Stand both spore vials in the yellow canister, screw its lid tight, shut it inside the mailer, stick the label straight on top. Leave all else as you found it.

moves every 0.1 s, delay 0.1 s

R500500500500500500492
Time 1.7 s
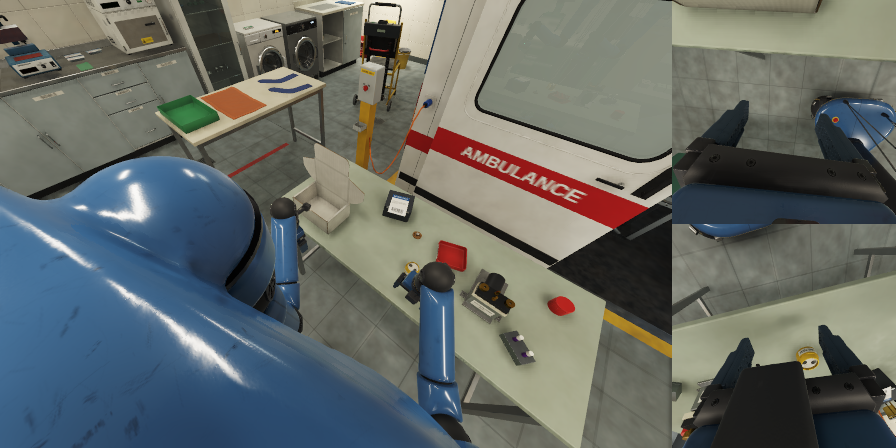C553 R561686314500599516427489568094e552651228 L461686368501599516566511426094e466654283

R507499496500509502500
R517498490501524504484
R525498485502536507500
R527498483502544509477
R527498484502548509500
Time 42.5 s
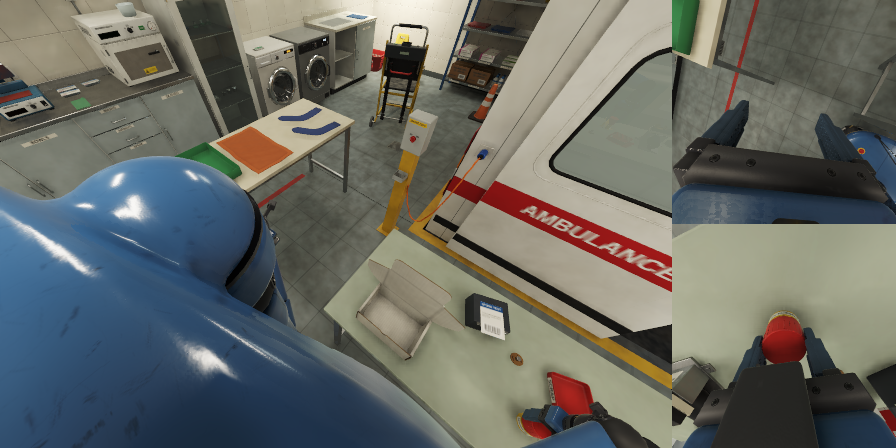C553 R647718229500600500443500582055e570652209 L434671366483586548580540456094e469654269

R499502500500503500500
R499500500500498499500
R499499500500477499500
R499499500500454500500
R500500500500444501500
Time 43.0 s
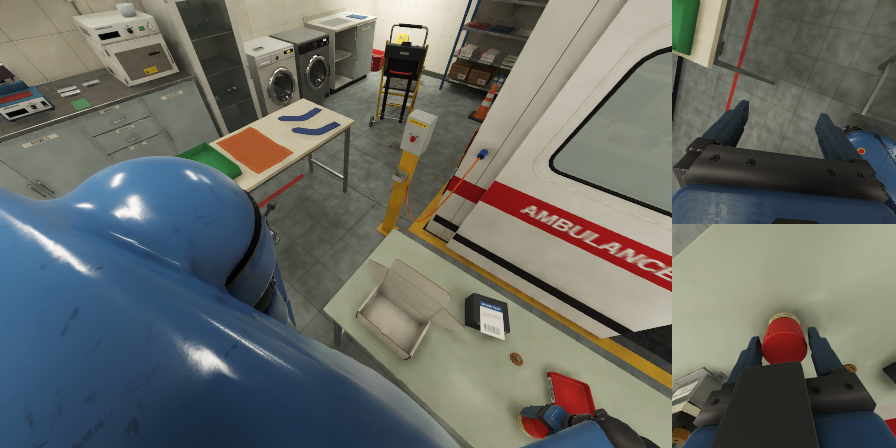C553 R646718229501600500440501580066e569652209 L434671366483586548580541456094e469654270

R501500500500442500500
R501500500500442500500
R500500500500442500500
R500500500500441500500
R499500500500442500500
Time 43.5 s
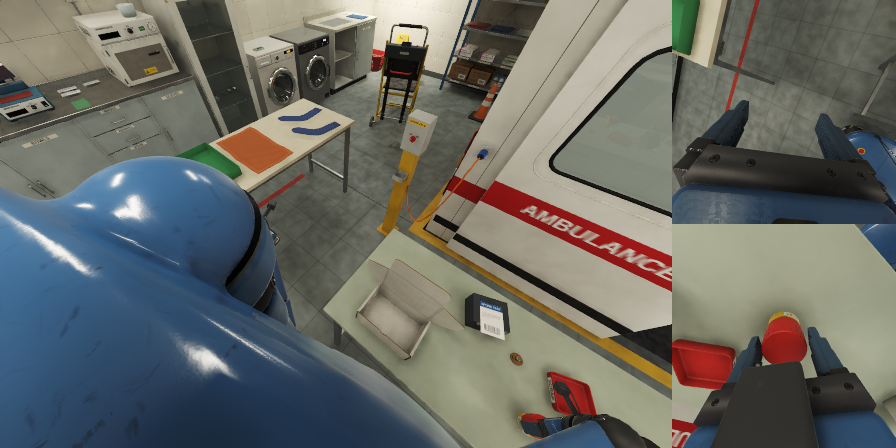C553 R646718229500600500401500483066e569652209 L434671366483586548580541456094e468654270

R499500500500442500500
R500500500500442500500
R501500500499441500500
R500500500499441500500
R500500500500442500500
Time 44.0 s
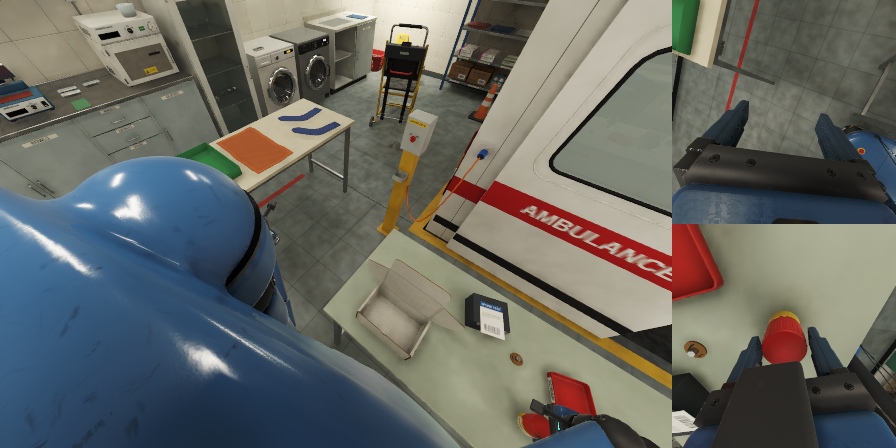C553 R646718229501600500472500404066e569652209 L434671366483586548580541456094e469654270

R500500499500442500500
R500500499500441500500
R499500500500441500500
R500500500499442500500
R500500500499442500500
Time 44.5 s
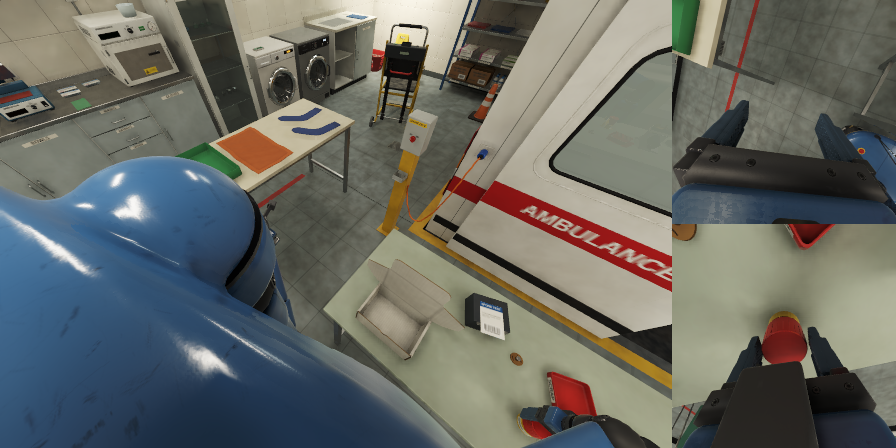C553 R646718229500600500575500434066e569652209 L434671366483586548580541456094e469654270

R500499500500442500500
R500500500500442500500
R500500500500441500500
R500500500500441500500
R500500500500442500500
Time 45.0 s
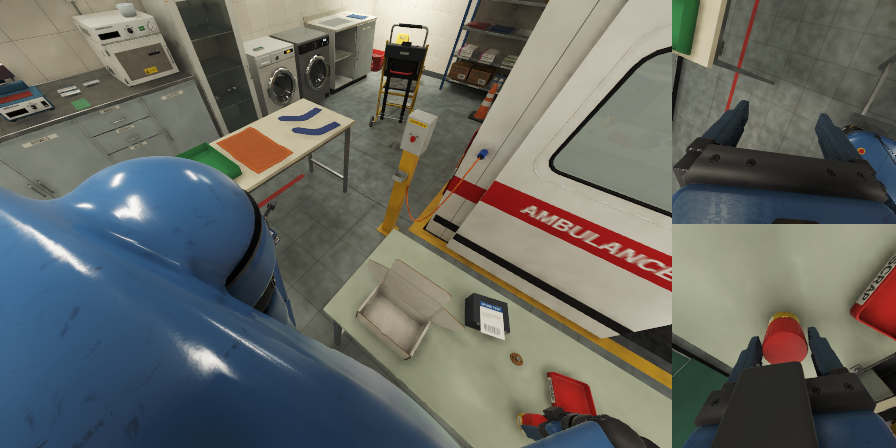C553 R646718229500600500592500539066e569652209 L434671366483586548580541456094e469654270

R500500500499442500500
R500499500499442500500
R500500500500444500460
R500500500500464500460
R499500500500487500460
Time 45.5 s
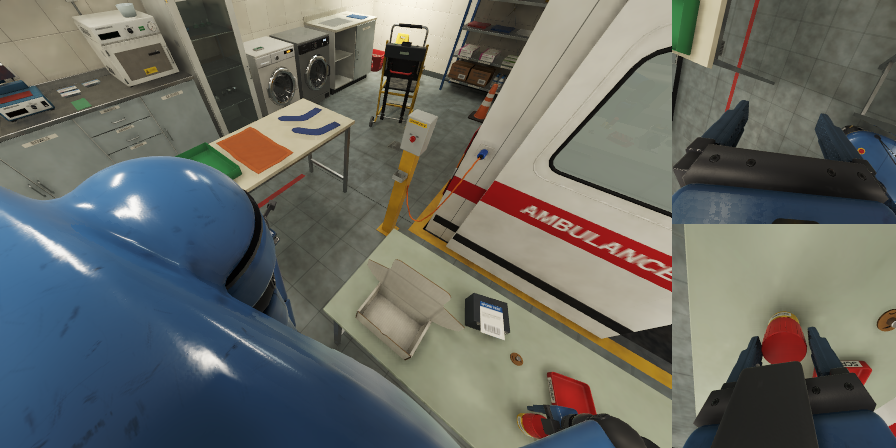C553 R646718229500600500507500600066e569652209 L434671366483586548580541456094e469654270

R499500500500498500460
R500500500500500500490
R500500500500500500490
R500500500500500500490
hold
